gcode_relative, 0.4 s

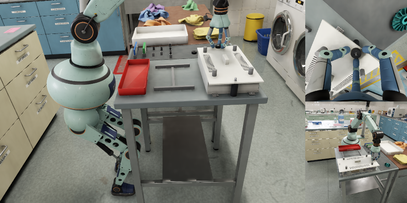R 582 44 76, 0 0 -100, 99 12 0, 35, tips 0 -25 147, 23 13 147, -22 13 147. Base. Camera 276 -1119 513, -3 84 -54, 100 -1 -7

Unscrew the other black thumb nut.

G91 G1 X-0.8 Y-0.1 Z-0.4 A0.0 B-0.3 C-51.4 S35.6
